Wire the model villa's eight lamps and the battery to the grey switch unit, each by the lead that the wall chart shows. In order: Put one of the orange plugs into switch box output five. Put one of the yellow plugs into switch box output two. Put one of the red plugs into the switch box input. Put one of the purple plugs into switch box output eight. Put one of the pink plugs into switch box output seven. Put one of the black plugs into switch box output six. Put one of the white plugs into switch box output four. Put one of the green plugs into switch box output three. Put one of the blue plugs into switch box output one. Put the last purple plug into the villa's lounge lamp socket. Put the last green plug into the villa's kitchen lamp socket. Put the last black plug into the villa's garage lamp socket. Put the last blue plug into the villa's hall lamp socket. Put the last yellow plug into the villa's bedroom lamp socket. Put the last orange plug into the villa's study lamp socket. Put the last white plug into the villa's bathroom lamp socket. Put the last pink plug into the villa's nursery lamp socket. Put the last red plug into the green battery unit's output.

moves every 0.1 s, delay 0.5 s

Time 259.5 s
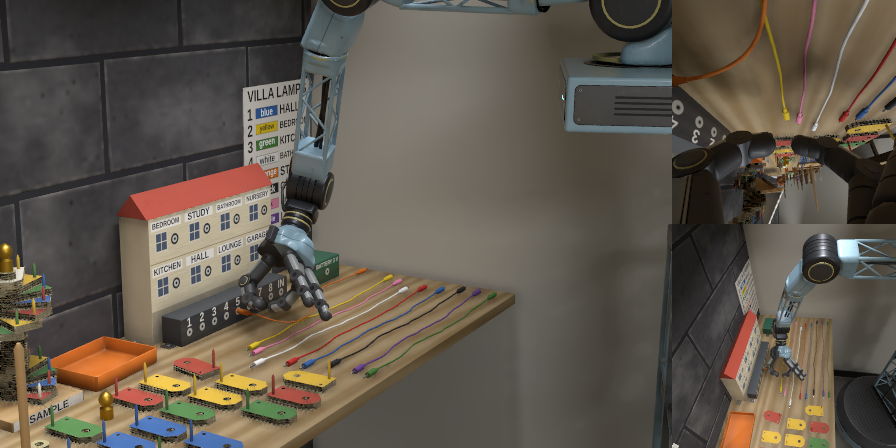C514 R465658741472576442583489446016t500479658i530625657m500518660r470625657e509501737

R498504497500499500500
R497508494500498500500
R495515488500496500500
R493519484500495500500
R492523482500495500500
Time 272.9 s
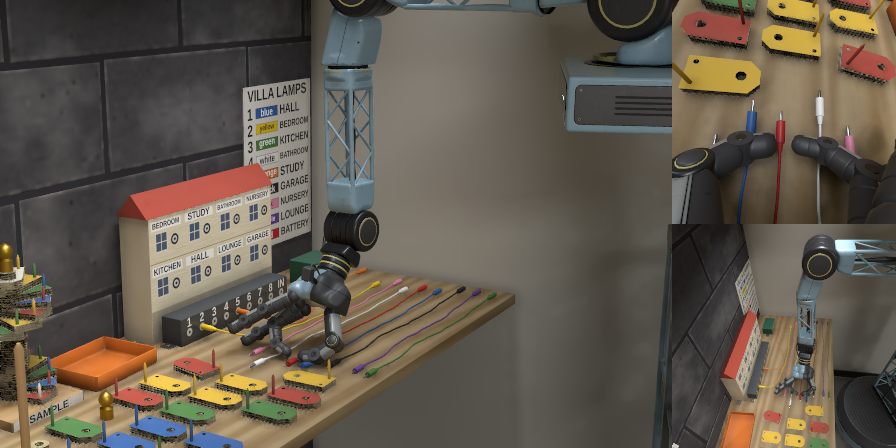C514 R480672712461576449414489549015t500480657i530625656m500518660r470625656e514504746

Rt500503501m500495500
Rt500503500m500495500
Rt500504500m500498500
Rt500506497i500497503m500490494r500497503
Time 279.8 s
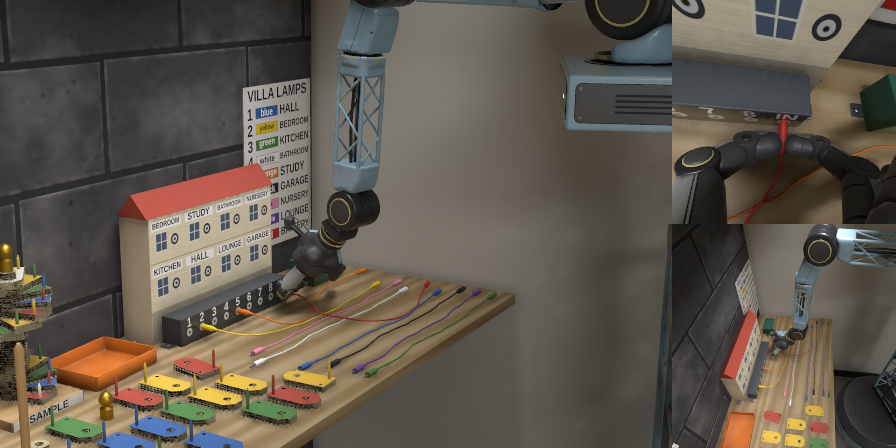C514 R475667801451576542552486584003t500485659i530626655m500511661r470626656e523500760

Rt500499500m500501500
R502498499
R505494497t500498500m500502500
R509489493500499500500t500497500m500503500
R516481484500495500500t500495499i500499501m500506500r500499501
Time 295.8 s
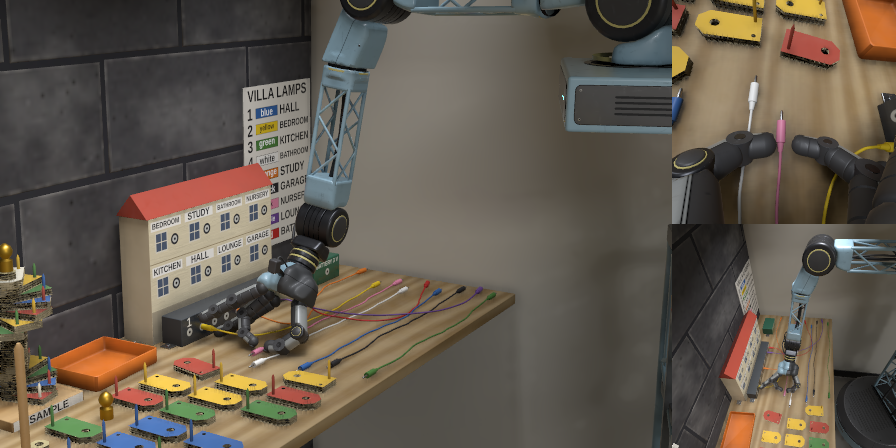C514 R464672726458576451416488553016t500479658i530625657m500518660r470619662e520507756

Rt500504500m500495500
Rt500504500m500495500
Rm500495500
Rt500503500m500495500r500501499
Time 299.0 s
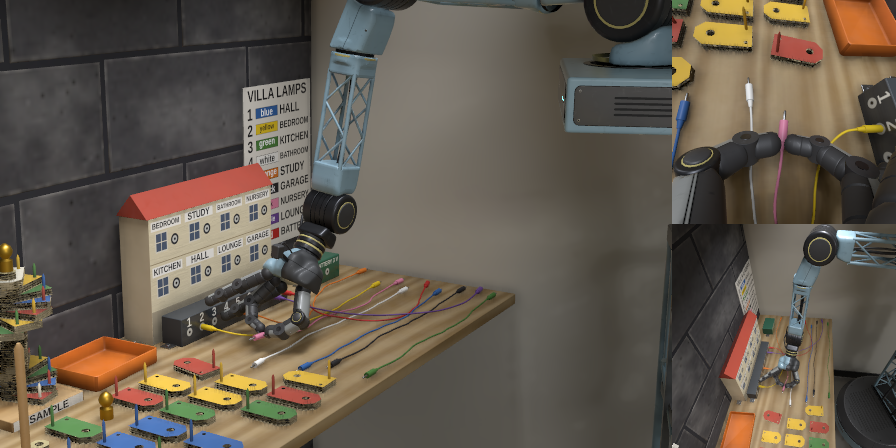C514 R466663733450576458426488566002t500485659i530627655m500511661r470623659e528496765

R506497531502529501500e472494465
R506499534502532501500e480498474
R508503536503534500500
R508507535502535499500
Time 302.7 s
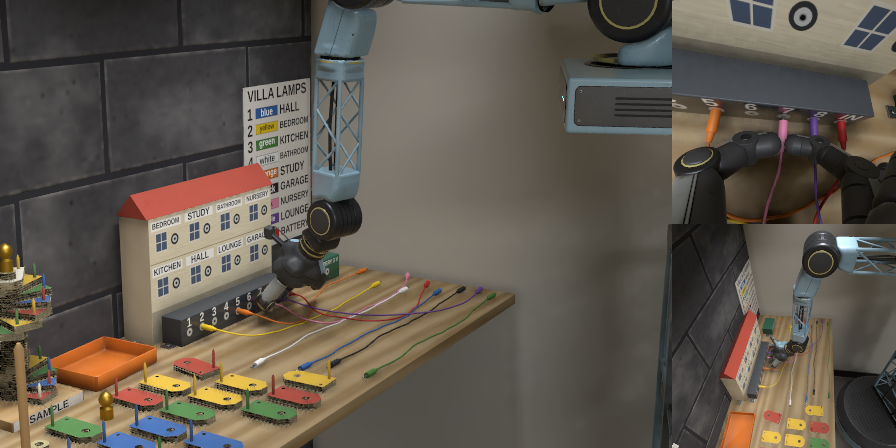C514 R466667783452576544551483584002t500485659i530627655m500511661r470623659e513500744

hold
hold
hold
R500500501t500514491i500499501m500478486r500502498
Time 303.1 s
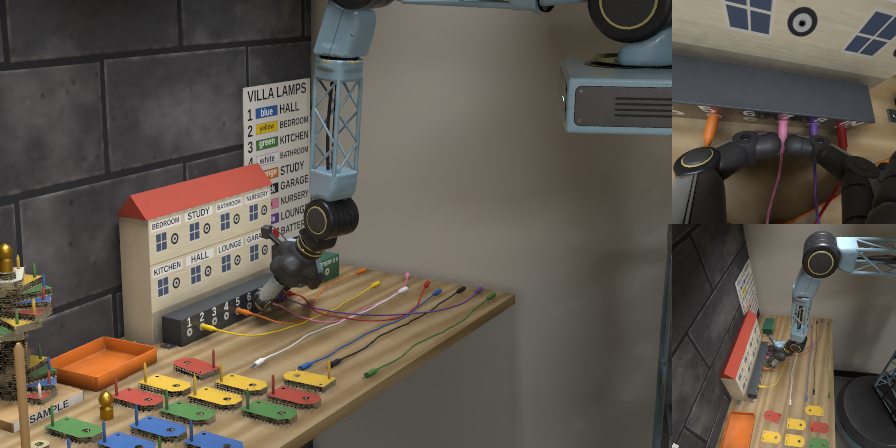C514 R465667784452576544551483584003t500485659i530627655m500511661r470623659e513500744

R502500499t500505497i500499500m500492496r500501499
R503500499t500499500i500500499m500501500r500499500
R503499498i500501499
R506494496t500499500i500501499r500501499
R510487493500499500500t500498500i500500501m500502500
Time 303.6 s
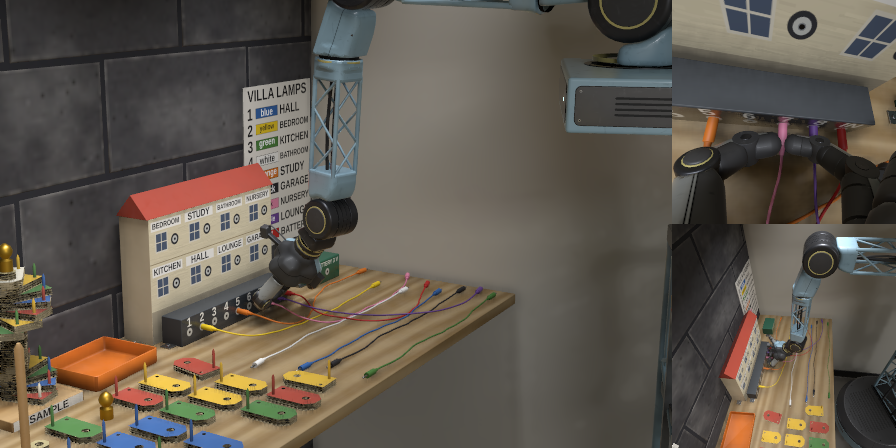C514 R464667784452576545551483584002t500485659i530627655m500511661r470623659e513500744

R519479483500494500500t500496500i500500501m500504500
R527474472500487500500t500494499i500499501m500507499r500505496e509471509
R531477463499477500500t500496499i500498502m500507499r500505496e515476518
R530484458498470501500e518483523
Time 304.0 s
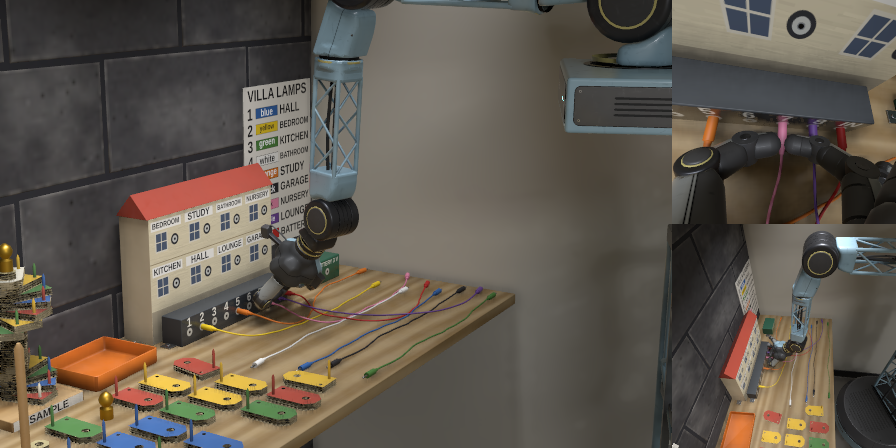C514 R465667784452576545551483584003t500484659i530627654m500511661r470618663e513499744

R528492455498466501500m500502500e520492527
R526495455498465501500i500500499r500502498e517496523
R526497455498465501500
R526499455497465500500
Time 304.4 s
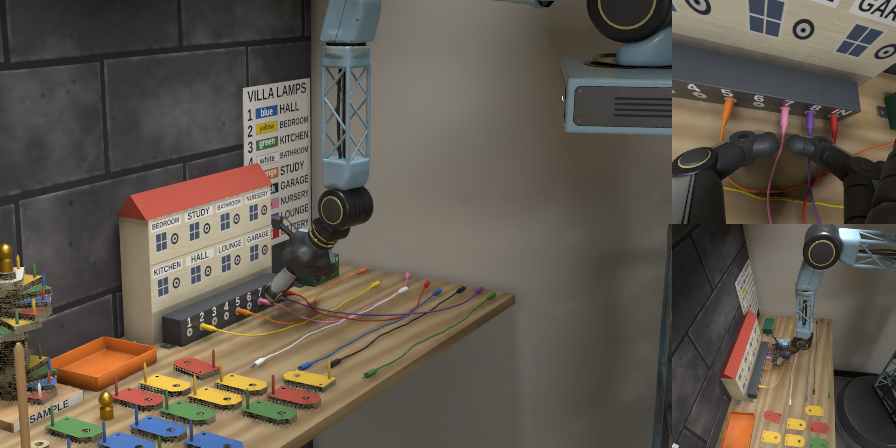C514 R473658776447576539541482589012t500480659i530625656m500515661r470621660e516489747

R526502455497465500500i500504496r500503497
R525504455497465499500i500505496
R525508454497465499500e499509501
R524510455498465499500i500505496
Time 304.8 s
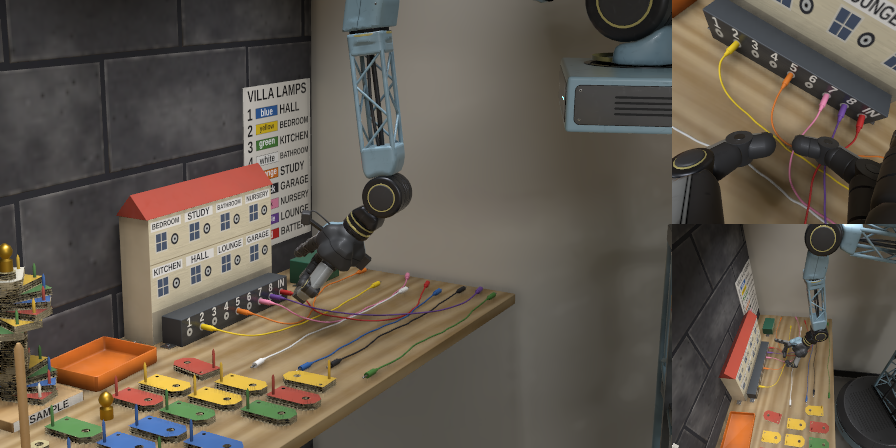C514 R484654758436576511498484599017t500479658i530624658m500519660r470623659e521486755

R523513457498467499500i500501499
R521514461498470499500
R516511472498477499500
R510507481499485499500i500502498
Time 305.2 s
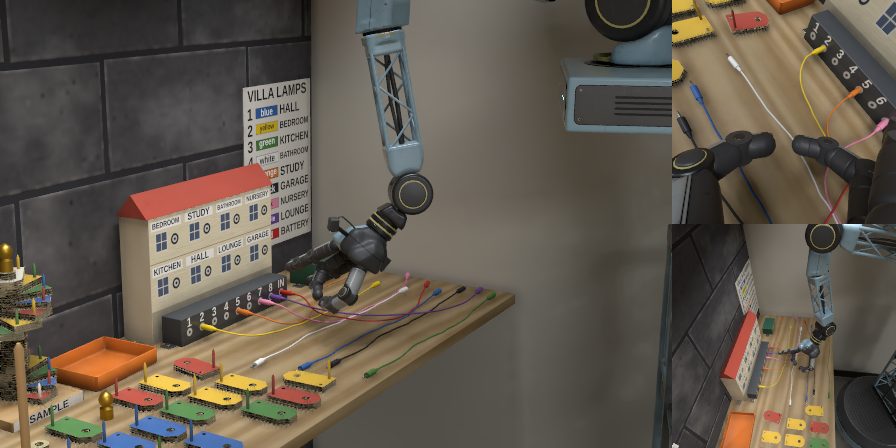C514 R494655739439576479453486587017t500479658i530622659m500519660r470622659e523488757

R505504491
hold
R500500500500499500500
hold
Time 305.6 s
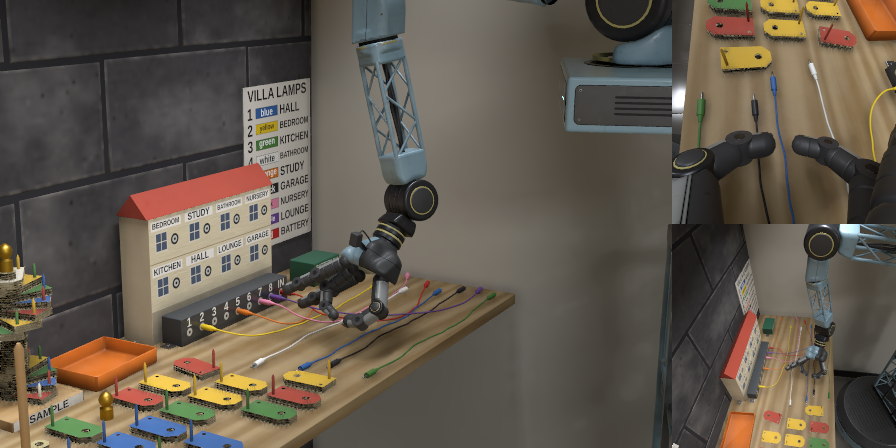C514 R504660722454576454421488560017t500479658i530623659m500519660r470622659e519493753

hold
R498503497
R496507494
R493512488
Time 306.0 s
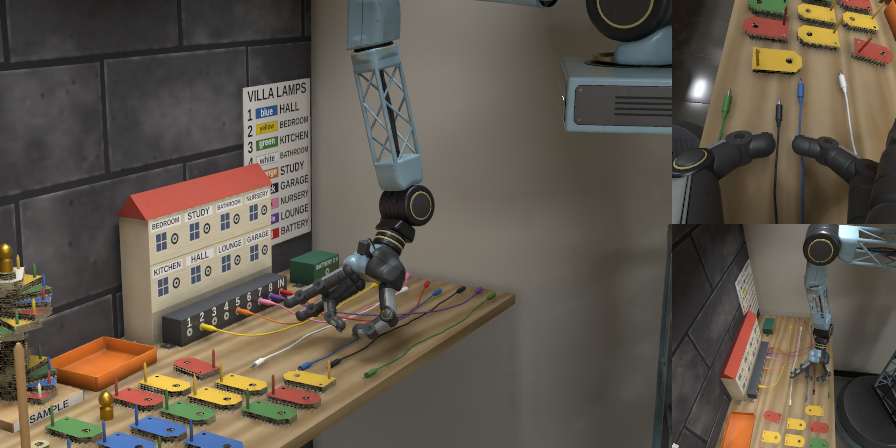C514 R506661719459576450416489553017t500479658i530623659m500519660r470622659e518494752

R491515485
R490518483
R491519486
R494516490
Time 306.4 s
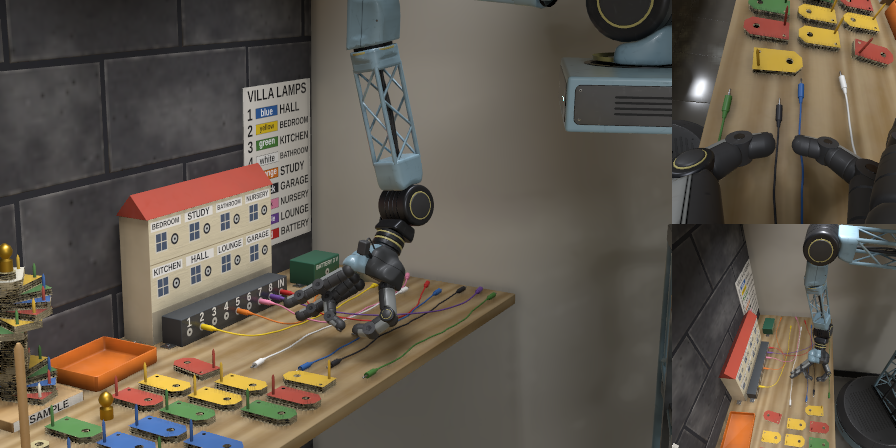C514 R505662718459576450415488552017t500479658i530623659m500519660r470622659e518495752

R497512495
R499506498
Rr500504496
Rr500504496
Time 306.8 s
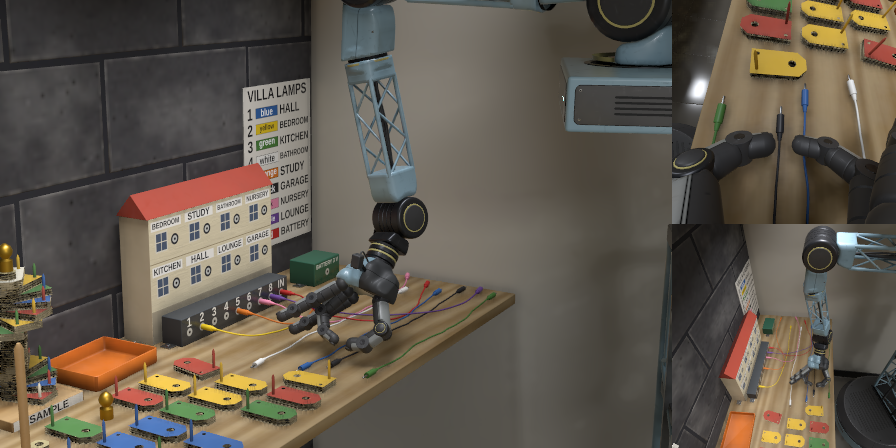C514 R501668712459576450415489552017t500479658i530623659m500519660r470622659e515502748

Rt500500501r500504496
Rr500504495
Rt500503501i500502498m500496500r500502498
Rt500504501m500495500r500501499
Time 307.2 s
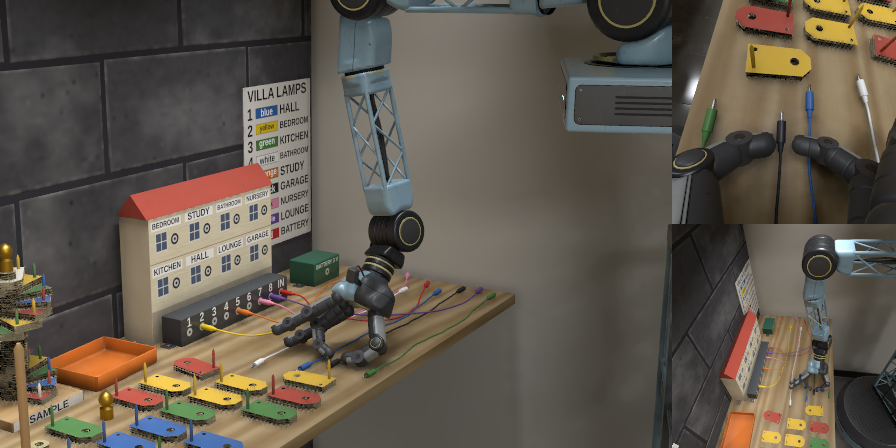C514 R500672710458576450415488552016t500479657i530623659m500519660r470623658e515504748

Rm500495500
Rt500504500m500495500
Rt500503500m500495500
Rt500503500m500495500
Rt500504500m500495500
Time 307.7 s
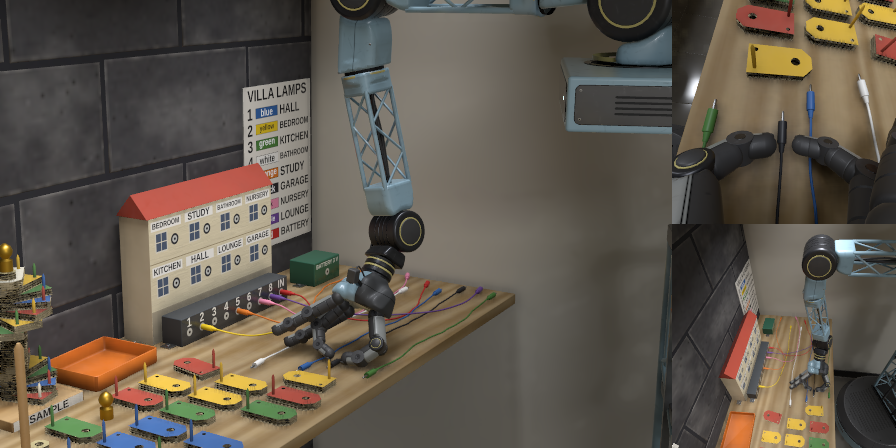C514 R500672710459576450415488552013t500481657i530623659m500517660r470624658e514504748

Rt500502499i500502498m500494497r500500499
Rt500509495i500499501m500483490r500497502
Rt500516490i500495504m500474482r500494505
Rt500518488i500492506m500472479r500491507
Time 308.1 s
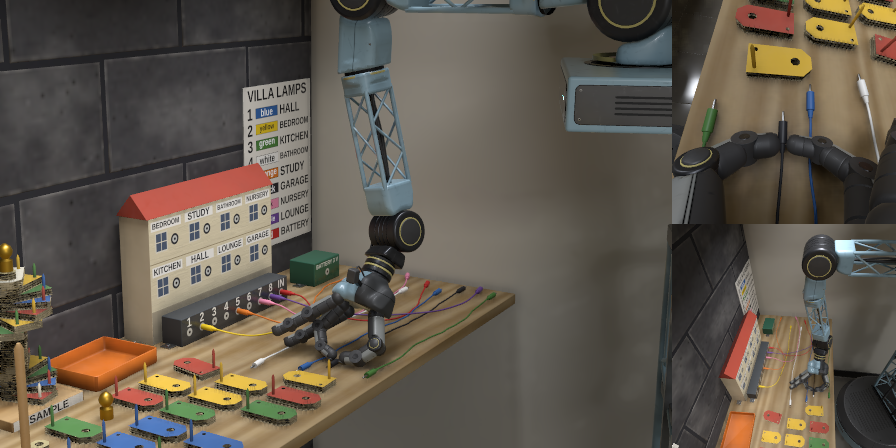C514 R500672710459576450415488552004t500484658i530622659m500512660r470624658e514504748

R500502499499500499500i500491507r500490508
Ri500492506m500472479r500490508
Ri500492505r500490508
Ri500494504
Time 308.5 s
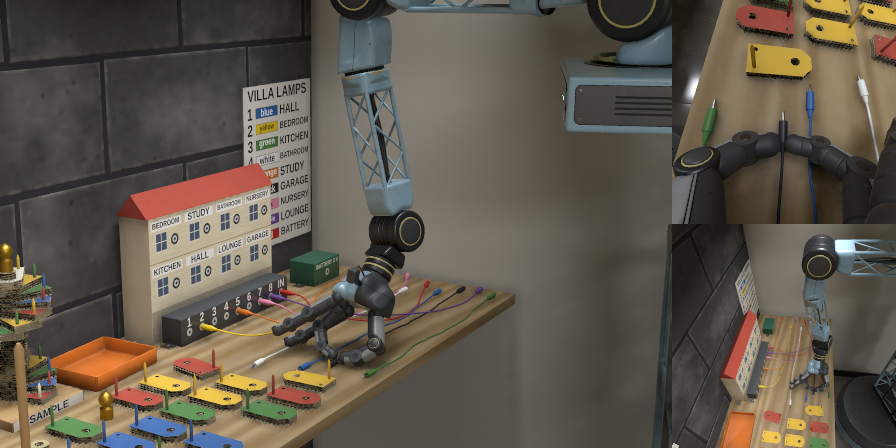C514 R500672710458576450415488552003t500485658i530621660m500511661r470622659e514504748

Ri500508493r500506495
Ri500514489r500509492
Ri500514489r500511489
Rt500518488i500511491m500471479r500505496
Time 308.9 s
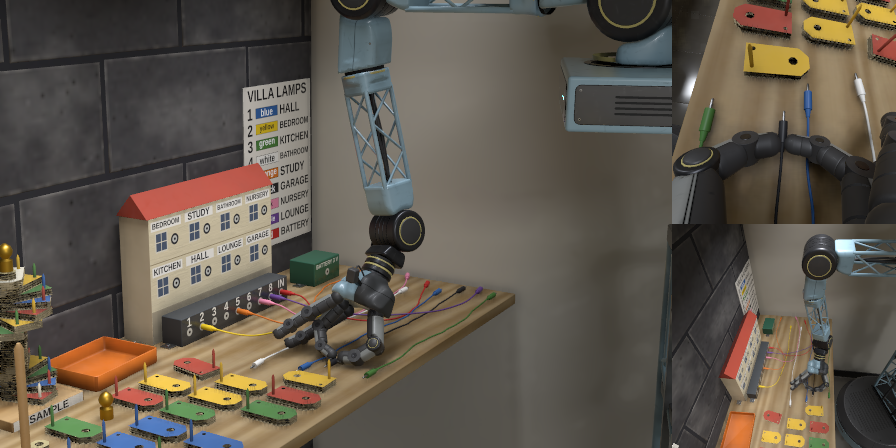C514 R500672711457576451416486552003t500485659i530612668m500511661r470618663e514504748

Rr500499500
Ri500505496
Rr500496504
hold
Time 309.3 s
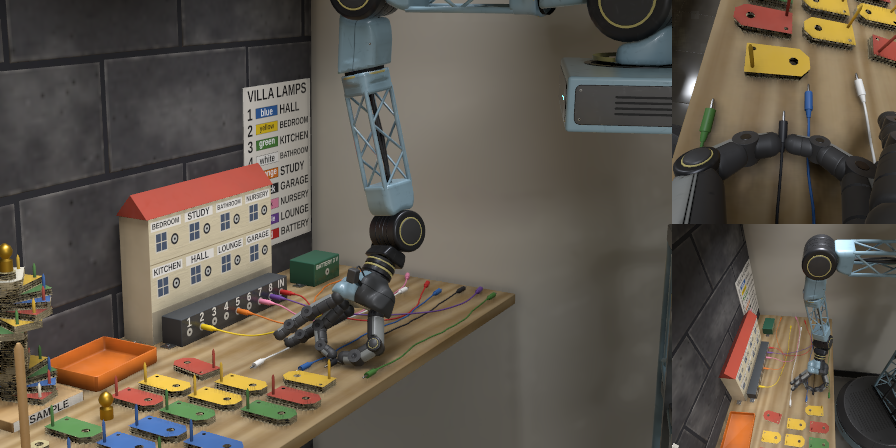C514 R500672710458576451416487552003t500485658i530617663m500511661r470624658e514504748

hold
hold
R502495502
R502487507499502499500
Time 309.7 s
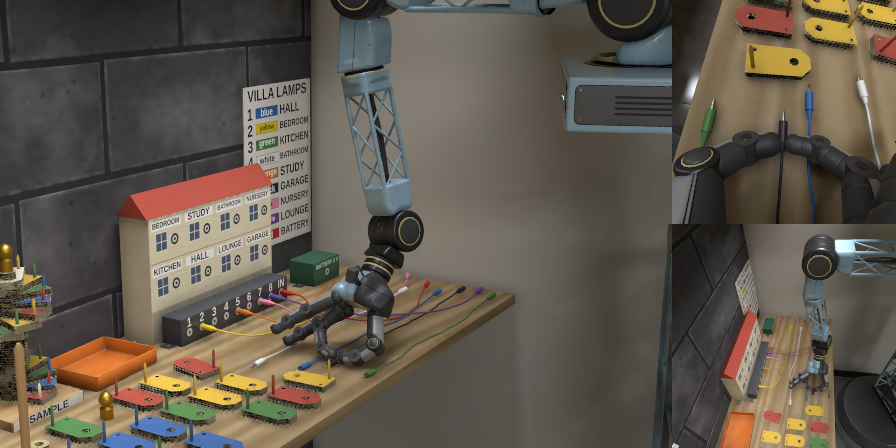C514 R500672710459576450415488552003t500485658i530626655m500511661r470625656e514504748

R498476518499509499500
R492470529499518499500e512471514
R486472538499526499500e515473517
R481479541499531500500e514479516
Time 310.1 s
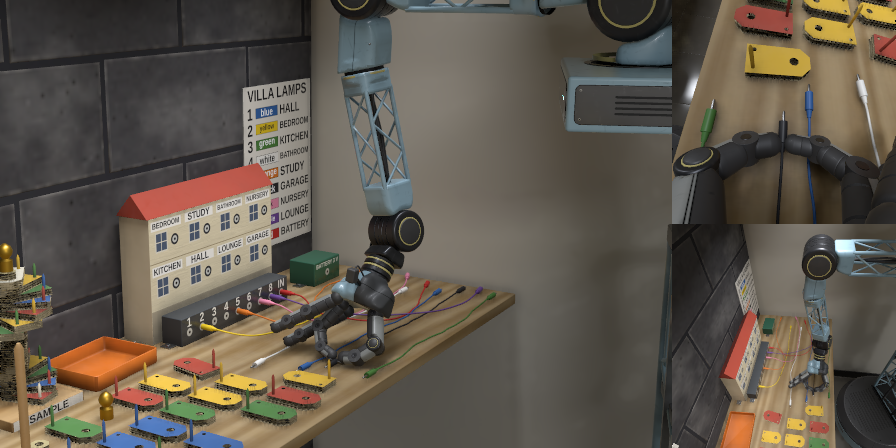C514 R500672711458576450416488552003t500485659i530627655m500511661r470624658e515504748

R478486542499533500500e511486512
R477491542499534500500
R476495542499534500500
R476498543500534500500
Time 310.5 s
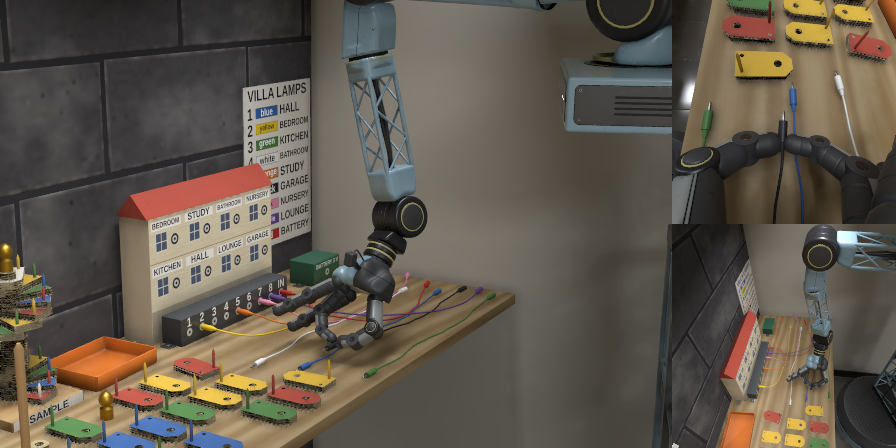C514 R498662719452576457425490566003t500485659i530627655m500511661r470622660e519493753

R476502542500534500500
R475506542500535500500e489504487
R476511541499535500500
R475514540500534500500
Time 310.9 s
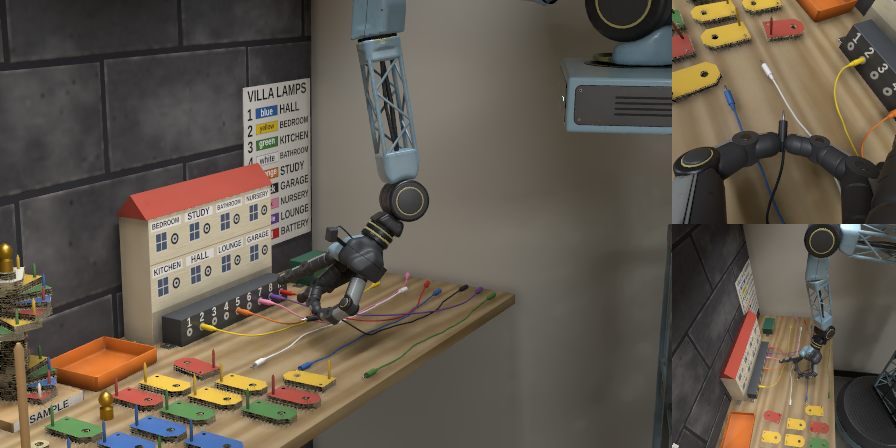C514 R489657736438576481462492592002t500485659i530627655m500511661r470622660e523489757

R474518539500531500500
R473518535501526500500
R478517525501517499500
R484512515501508499500
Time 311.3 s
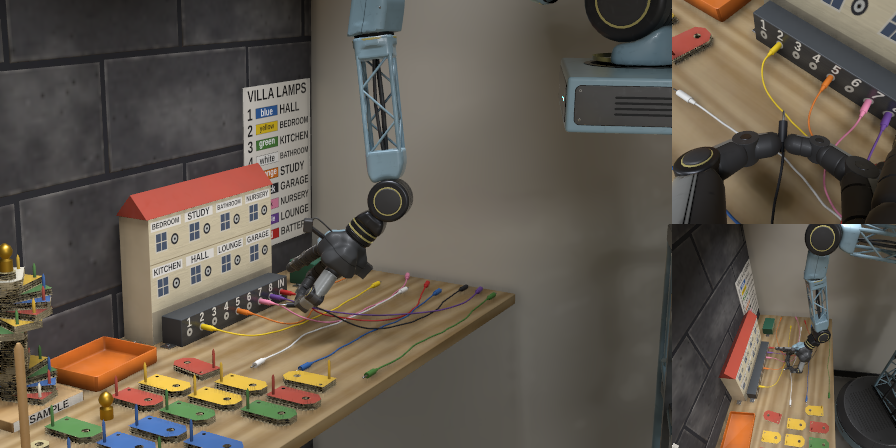C514 R479658754436576510508494599002t500485659i530627655m500511661r470622660e521490755

R491507506
R496502502
hold
hold
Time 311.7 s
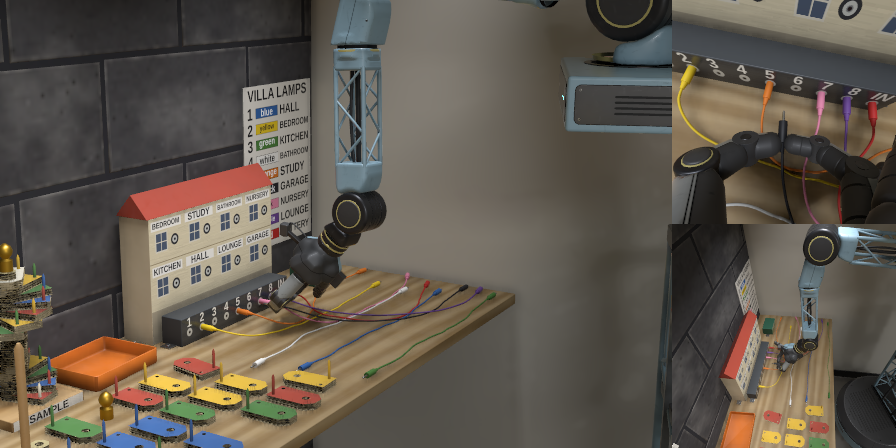C514 R469665770445577533546495589002t500485659i530627655m500511661r470622660e516497750

R496499502
R493499505
R492499505
R494499504
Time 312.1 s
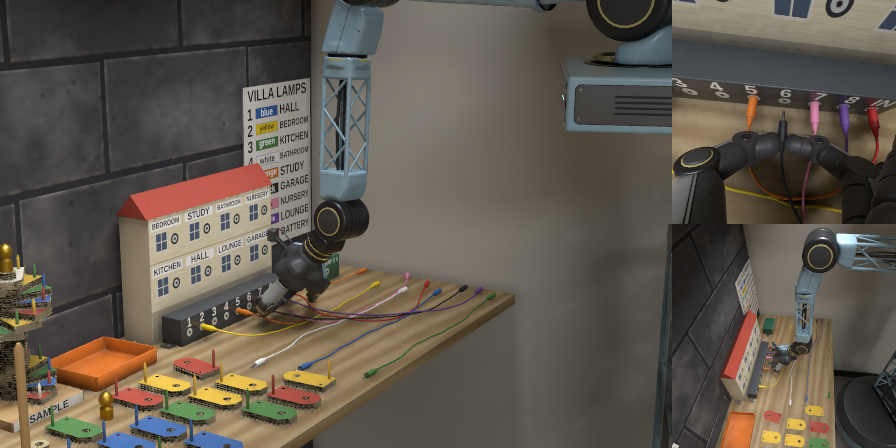C514 R466667772447577535549494587002t500485659i530627655m500511661r470622660e516499749

R495499503
R495499503
hold
hold
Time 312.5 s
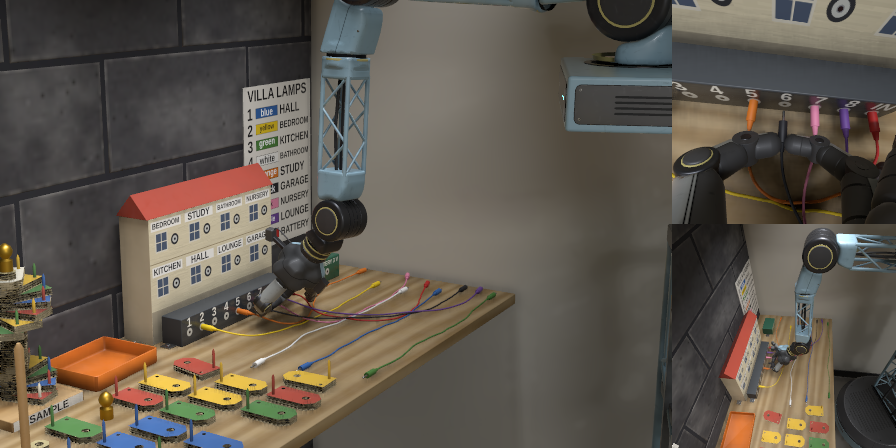C514 R464667773447577536549494587002t500485659i530627655m500511661r470622660e515499749

R498500501
hold
hold
R496500502
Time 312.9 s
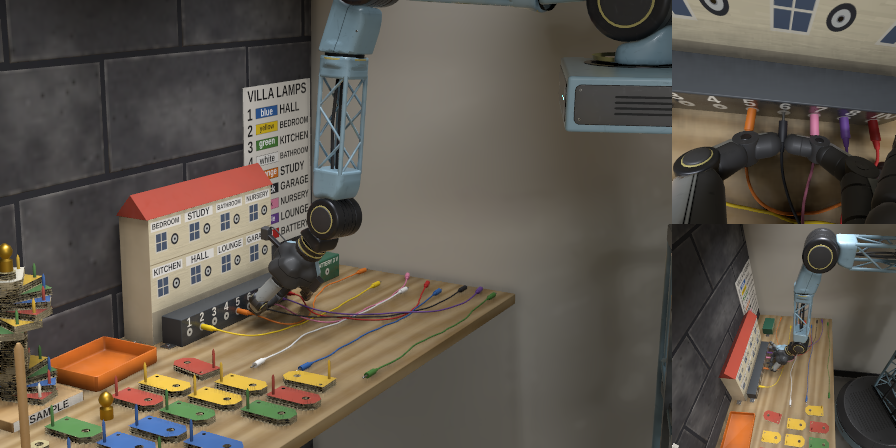C514 R462667774447577536549494587002t500485659i530627655m500511661r470622660e515499749

R494500503
R492499505
R491499505
R491499506
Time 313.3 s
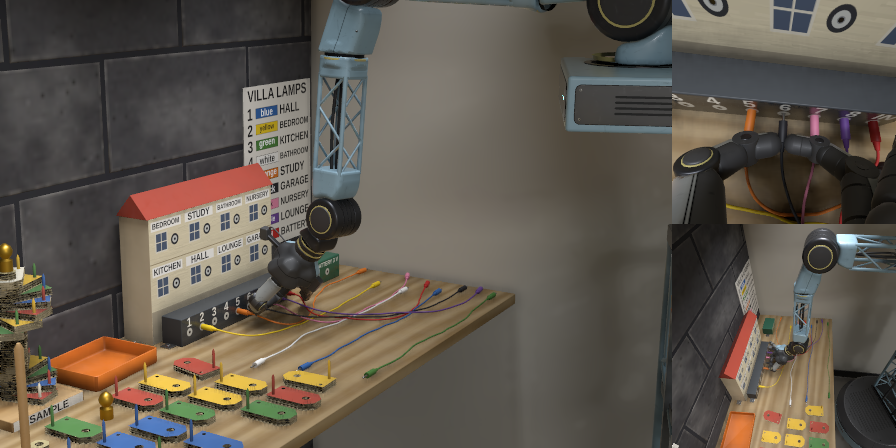C514 R462667774447577536549494587002t500485659i530627655m500511661r470622660e515499749

R490500506
R490500506
hold
hold
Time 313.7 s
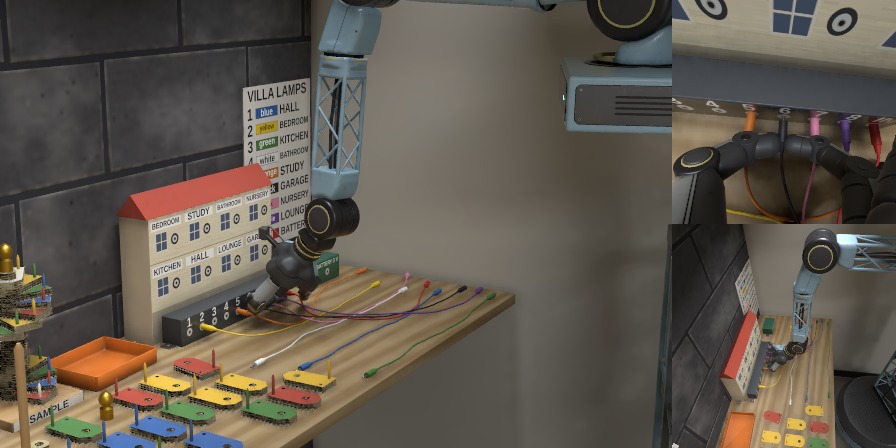C514 R461667775447577535549494587003t500485659i530627655m500511661r470622660e515499749

R498500501t500500499i500498502m500503499r500503497
R501500499t500496499m500507498
Rt500493500m500511498r500504496
R502499499t500492499r500504495e498500497
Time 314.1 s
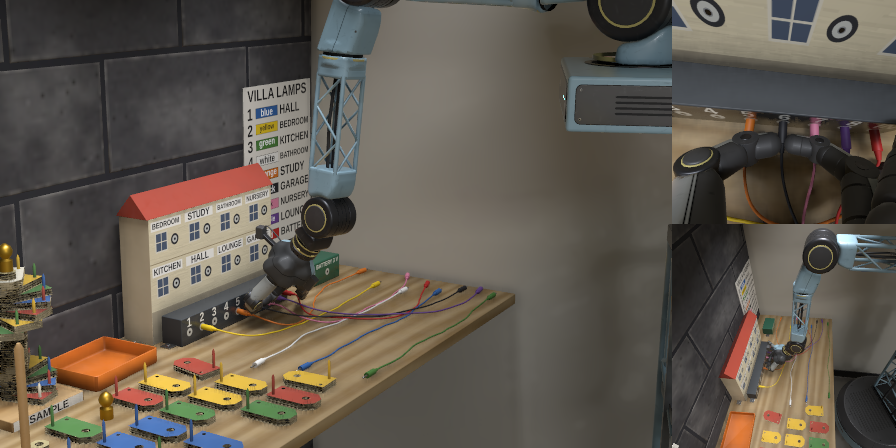C514 R460667776447577535549494587003t500485659i530627655m500511661r470622659e515499749

R504495497m500504500r500505495
R508489493500499500500t500496499m500500501r500506494
R514479484500494500500t500501500m500498501r500505495
R518474475501487500500r500503497
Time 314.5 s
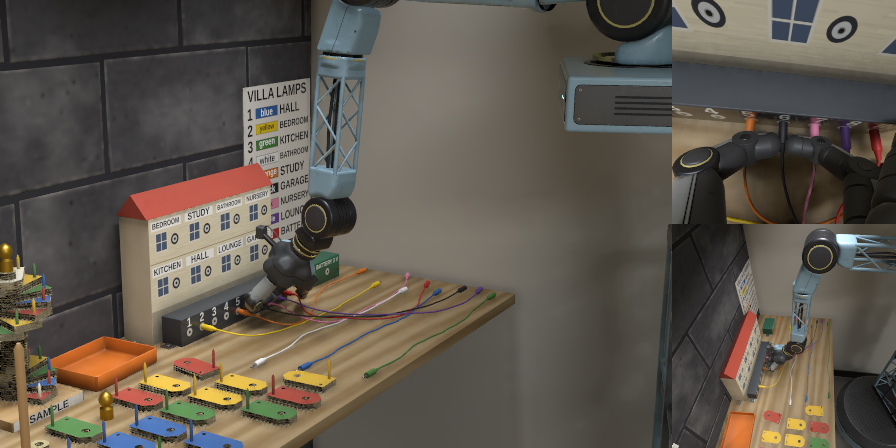C514 R460667776447577536549494587009t500483658i530626656m500515659r470623658e515499749

R516476467501478500500r500501499
R510484462500471500500
R505491461500468500500e513490516
R504495461500467500500e512494515
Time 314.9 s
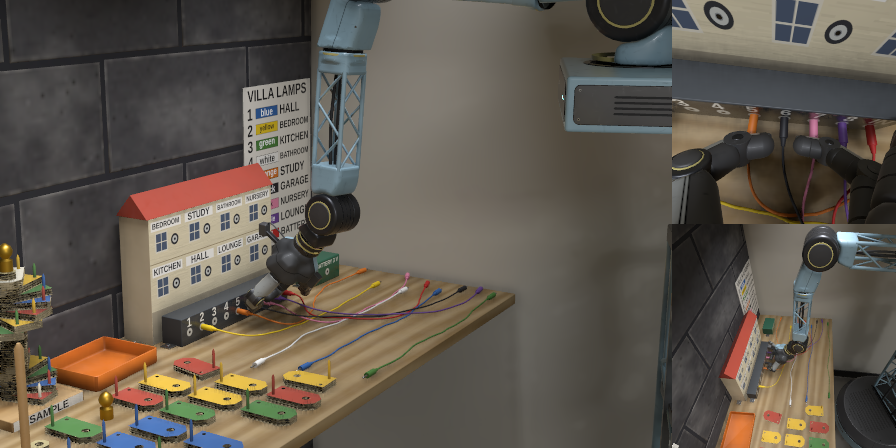C514 R463662773446577534547494588019t500477657i530625657m500519660r470625657e516494748

R502497460500466500500e511498514
R502498460500466500500
R503501461500466501500
R503504461500466501500
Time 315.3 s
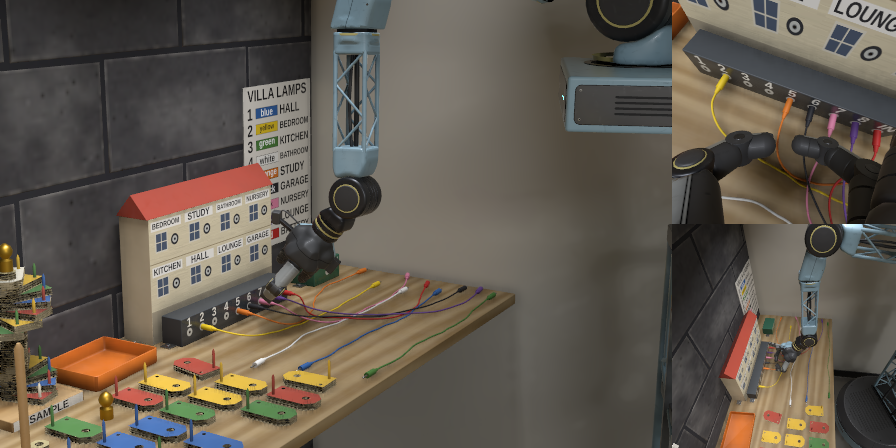C514 R468655758437577515514492599016t500479658i530625657m500518660r470624658e520487753

R503507462500466501500
R501508463500467500500e497510499
R502510464500469500500e488510487
R501511465500472500500
